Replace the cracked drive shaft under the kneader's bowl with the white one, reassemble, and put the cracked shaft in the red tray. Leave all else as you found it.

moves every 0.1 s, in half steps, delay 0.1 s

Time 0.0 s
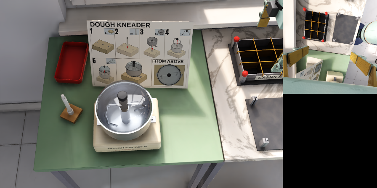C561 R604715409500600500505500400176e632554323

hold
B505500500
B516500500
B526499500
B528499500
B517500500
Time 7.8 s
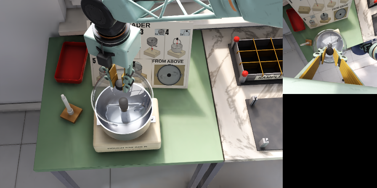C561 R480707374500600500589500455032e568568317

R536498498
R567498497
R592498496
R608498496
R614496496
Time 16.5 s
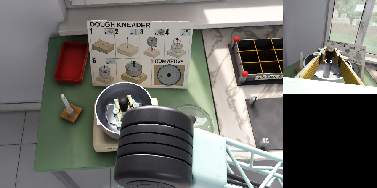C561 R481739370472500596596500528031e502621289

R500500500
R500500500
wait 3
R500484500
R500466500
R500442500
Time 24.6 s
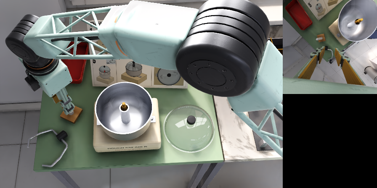C561 R432730369498600501568502427048e529599323

R614502509
R616504510
R614504512
R613506510
R606504508
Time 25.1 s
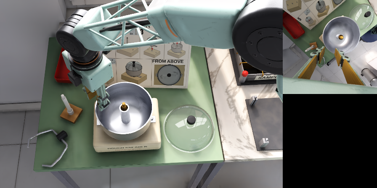C561 R464730372498600500568502427048e551580323

R594504508
R568502507
R542502506
R520502501
hold
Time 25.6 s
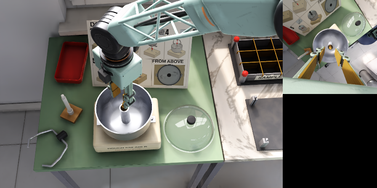C561 R480731374498600500568501427048e560574323

hold
hold
hold
hold
R500510500500500500488
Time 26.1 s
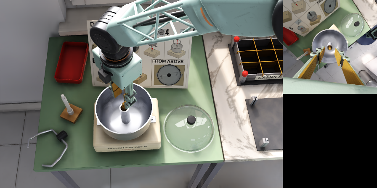C561 R480731373500600500568500427048e560575323

R500522500
R498536501
R498544501
R498548501
R499544498
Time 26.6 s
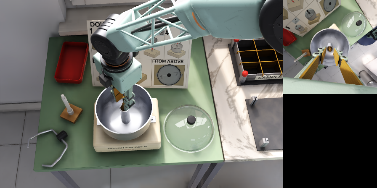C561 R480740374500600500568500427036e555579326

R499536498
R500524500
hold
R500502500
hold
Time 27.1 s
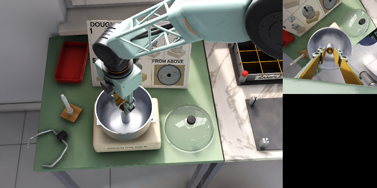C561 R480745373500600500568500427036e553581327

R500500500500500500464
hold
R500500500
hold
hold
hold
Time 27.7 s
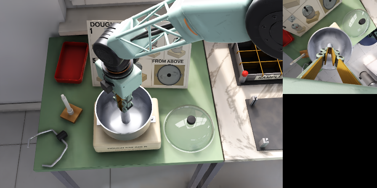C561 R480745373500600500568500427015e553581327

hold
hold
R500484500
R500464500
R500434500
R500414500
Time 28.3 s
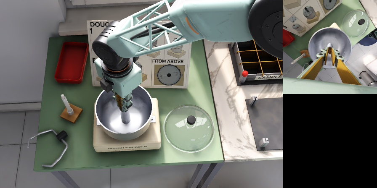C561 R480740373500600500568500427014e556578325

R502396499
R500388500
R500394500
R498406501
R500432500
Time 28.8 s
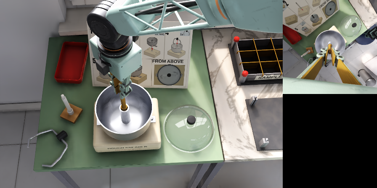C561 R480714373499600500568501427014e567569318

R500458500
R498482501
hold
hold
hold
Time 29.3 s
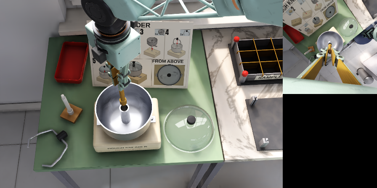C561 R480706374500600500568500427014e569568317

R487500509
R470500521
R442502540
R420502554
R407502563
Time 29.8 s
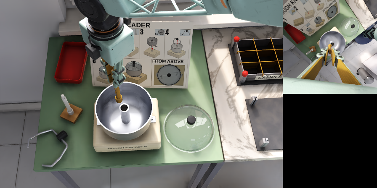C561 R474706378500600500568500427014e564572320

R404502566
R404502566
R402504567
R401504566
R402502564
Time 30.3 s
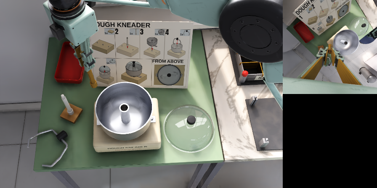C561 R447705396502600498568498427014e540595336

R408504562
R415508558
R423518552
R432532547
R438542541
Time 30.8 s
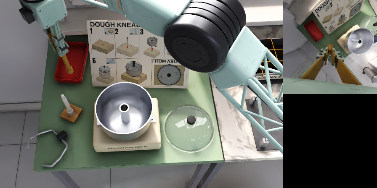C561 R427707409501600499568498427014e525617346

R447564536
R454590530
R470610518
R484616509
R494614502
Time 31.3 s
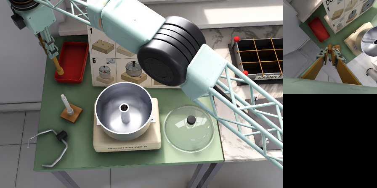C561 R415728417501600499568498427014e513644354

R498614501
R500610500
R499604498
R499586498
R499564498
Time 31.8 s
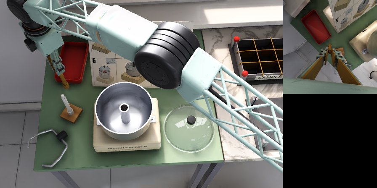C561 R415754418501600499568499427014e512648355

R500538500
R500530500501500502530
R502520499
hold
hold
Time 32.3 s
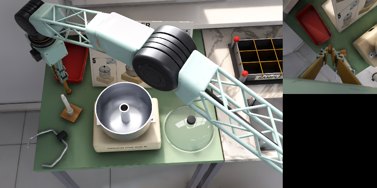C561 R415765417500600500568500427022e511651355

hold
hold
hold
hold
R500486500
R500466500
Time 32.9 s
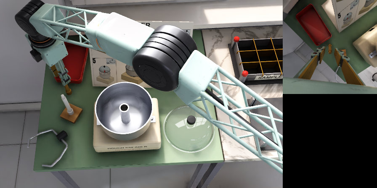C561 R415765417500600500568500427044e511651355

R500436500
R500420497500500500512
R504424483
R510444462
R514468434
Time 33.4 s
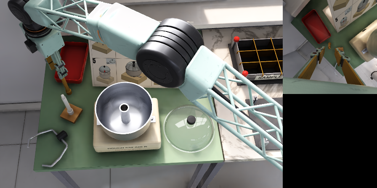C561 R415749415499600500568501427053e513643353

R520486413
R523496408
R520498416
R515498439
R508500461
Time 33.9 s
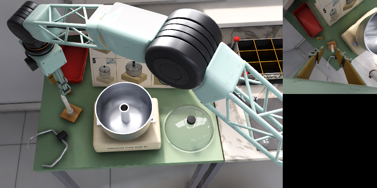C561 R420746395499600501568502427056e518623341

R504500483
hold
hold
hold
hold
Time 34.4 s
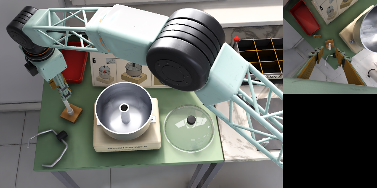C561 R421746391500600500568500427056e518620338

hold
R500510500500500500480
R498522501
R498536501
R498544501
R499546498
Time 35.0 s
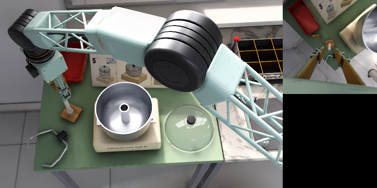C561 R421751391500600500568500427037e517623339

R499546498
R500538500
R500526500
hold
hold
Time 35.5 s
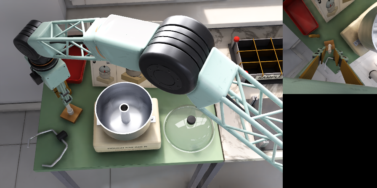C561 R421761391500600500568500427036e515627340

hold
R500500500500500500464
hold
hold
hold
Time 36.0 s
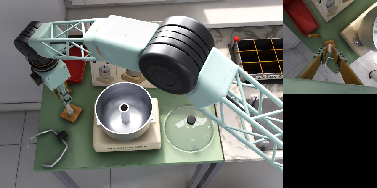C561 R420761391500600500568500427023e515627340

hold
hold
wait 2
R500486500
R500468500
R500442500
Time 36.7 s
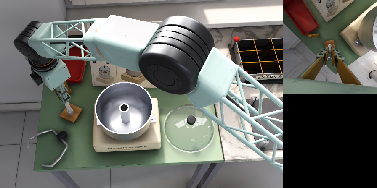C561 R420759391500600500568500427014e515625340

R500430500
R501440502
R500462500
R500486500
hold
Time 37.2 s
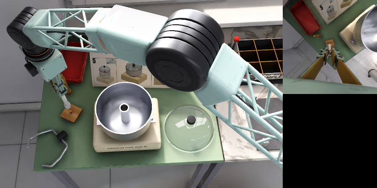C561 R420746391500600500568500427014e518621338

hold
hold
hold
R500482500
R500460500
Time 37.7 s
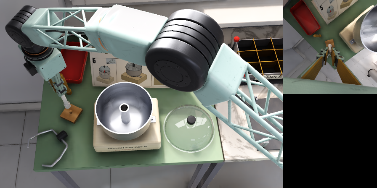C561 R420745391500600500568500427014e518620338

R500426500
R503406500
R511390498499498498500
R523386493499494498500
R543398486499488498500
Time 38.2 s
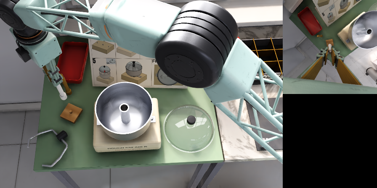C561 R422724391499600500569501427014e522613336

R565412480500484497500
R587436475500480497500
R600456468497478497500
R609478466497476497500
R611490466499474496500
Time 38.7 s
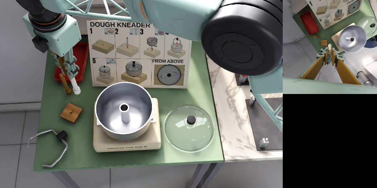C561 R444706384498600501581502442014e544587327

R611498466499474496500
R613500465498474494500
R611502466498474494500
R603504469498476494500
R580518475498482494500
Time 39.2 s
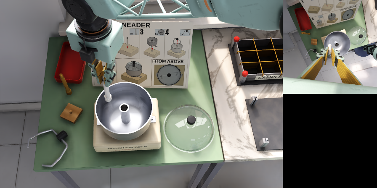C561 R470706377498600501592502460014e561573320

R555532484498488494500
R526540493499494496500
R509534498
R502518499
R500508500
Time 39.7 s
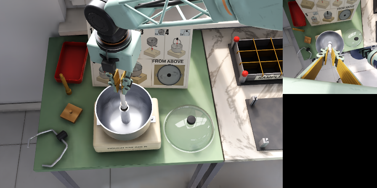C561 R480714374500600500594500467014e566570319

hold
hold
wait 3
R499506498
R500512497
R499514498
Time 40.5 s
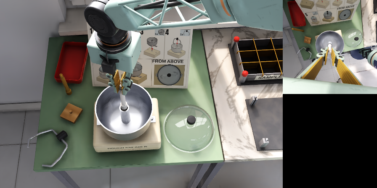C561 R480715373500600500594500467014e566570319

R500512500
hold
hold
hold
R500500500
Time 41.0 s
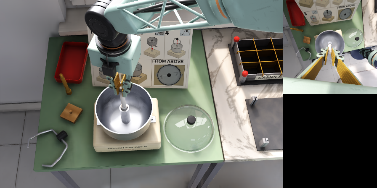C561 R480717373500600500594500467014e565571319

R500502500
R500512500
R500526500
R500550500
R500566500
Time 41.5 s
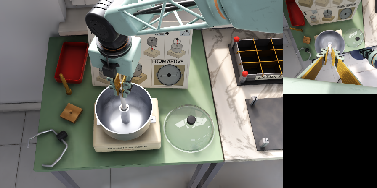C561 R480719373500600500594500467014e564571320

R500576500
R500574500
R502562499
R500550500
R500534500
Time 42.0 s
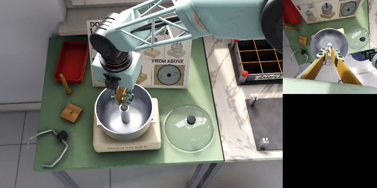C561 R480737373501600500594499467014e556578325

R500524500
R502512499
hold
hold
hold
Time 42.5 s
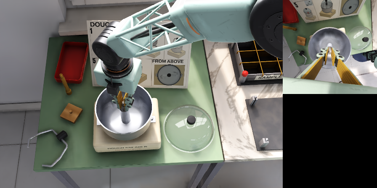C561 R480743373500600500594500467014e554579326

R498506501
R498510501
R500514500
R500510500500498500530
R500506500
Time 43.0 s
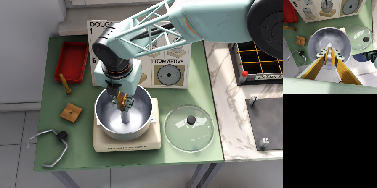C561 R480744373500600500594500467014e553580326

hold
hold
hold
hold
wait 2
R500484500
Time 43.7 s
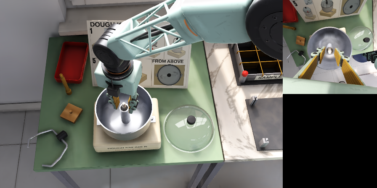C561 R480745373500600500595500468044e553581327

R497466500500502500532
R490444498
R477438499498506501500
R451452495497510500500
R424474495497516500500
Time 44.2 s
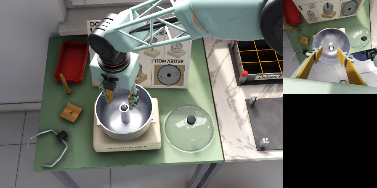C561 R475733373499600500593501464076e556577323

R400496492497522500500
R392504489497524503500
R387506490497524503500
R384508490498524504500
R384512490497524505500
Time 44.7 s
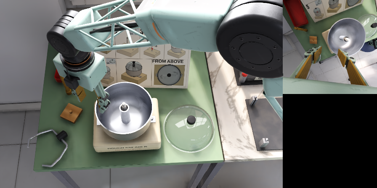C561 R451732371500600498585499447076e543587324

R386516488497524505500
R391532491497524505500
R399550490498522507500
R416574492498518507500
R437590494500514506500
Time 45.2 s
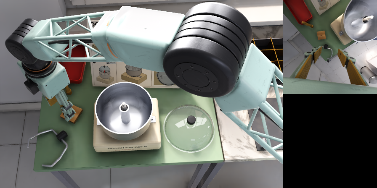C561 R422741368498600495571498430076e522609327

R460606497500510506500
R479612497
R492608499
R497596500
R500570500
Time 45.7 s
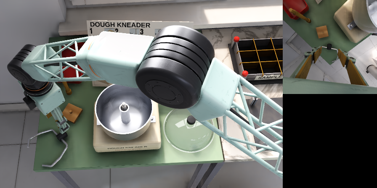C561 R416768368497600495568498427076e512624330

R502544499
R500520500
hold
R500500500501500502500
hold
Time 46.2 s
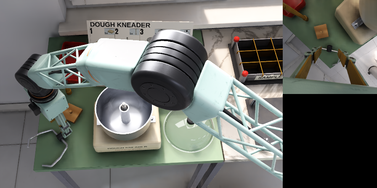C561 R416773368495600495568500427076e511626330

hold
R500516500500500500474
R500532500
R500550500
R500556500
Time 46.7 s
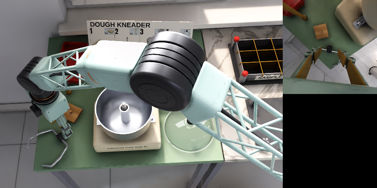C561 R416779368496600495568499427065e509629331

R500562500
R498562501
R501550502
R501536502
R500516500
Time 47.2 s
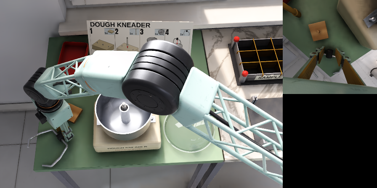C561 R416793368496600495568499427050e505637333

R500506500
hold
R500500500500500500460
R500500500500500500460
R500500500500500500460
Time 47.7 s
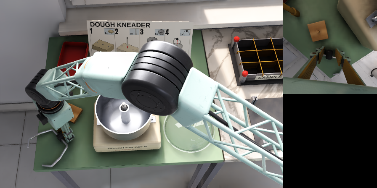C561 R416793368496600495568500427041e505637333

R500500500500500500460
R500500500500500500469
hold
hold
hold
R500482500
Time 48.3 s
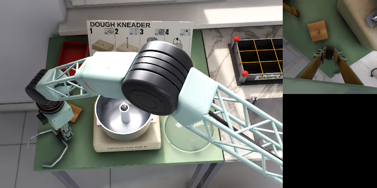C561 R416793368495600495568500427030e505637333

R500462500
R499432498
R499418498
R500428500
R498452501
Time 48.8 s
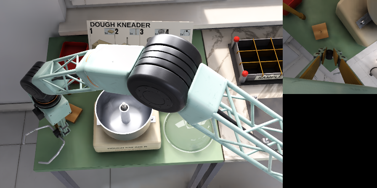C561 R416778368495600496568501427030e510628331

R500482500
R500494500
hold
hold
R500482500503498500500
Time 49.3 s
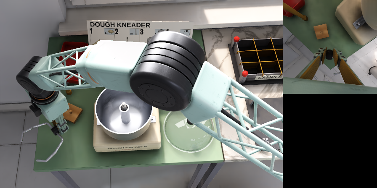C561 R416776368496600495568500427030e510627331

R500460500509494498500
R503424500517492495500
R506400500526488493500
R511386501532486491500
R517388501536484490500
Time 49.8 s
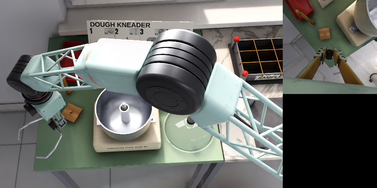C561 R417757368498599511574509434030e515615321

R525400502536482487500
R533410501538482488500
R538418501539482487500
R540424500539484487500
R540426500539484487500
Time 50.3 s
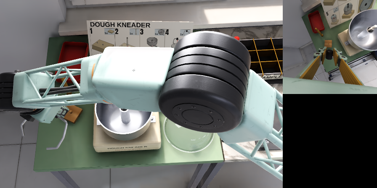C561 R425737369501592538584520450030e521601309

R541428501536484487500
R541428501536484487500
R541428501538484488500
R541428501539484487500
R541426501539484487500
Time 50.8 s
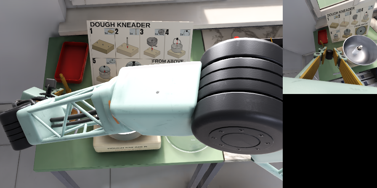C561 R435718369500576565592525471030e530589296

R544434501538484488500
R549440502538484488500
R554452501538484488500
R557462501538486488500
R562474501538486488500
